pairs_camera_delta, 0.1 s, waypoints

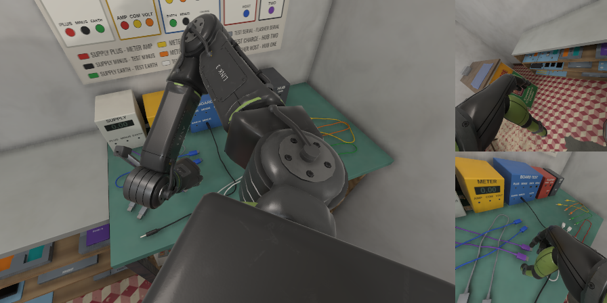R -136 85 605, -24 48 85, 62 -60 51, 27, tips 15 17 124, 15 75 125, 6 43 74, -10 40 66, -21 39 60. L -415 399 75, 0 65 76, 92 30 -26, 96, tips 15 12 123, 21 -106 124, 4 -106 125, -13 -107 122, -28 -104 102. Base. Head -67 50. Camera 575, 0 -65 -76

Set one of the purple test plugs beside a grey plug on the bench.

R: position x=+0 y=+4 z=+4 rotation rx=+0.2 ry=-0.2 rz=+0.5 grip=-8 thumb thumb_x=+0 thumb_y=+6 thumb_z=+0 index index_x=+0 index_y=-8 index_z=+0 middle middle_x=+0 middle_y=+0 middle_z=+0 ring ring_x=+0 ring_y=+0 ring_z=+0 little little_x=+0 little_y=+0 little_z=+0 | L: position x=+1 y=-1 z=+0 rotation rx=-0.2 ry=-0.1 rz=+0.1 | base forward=+0 left=+0 turn_left=+0.0
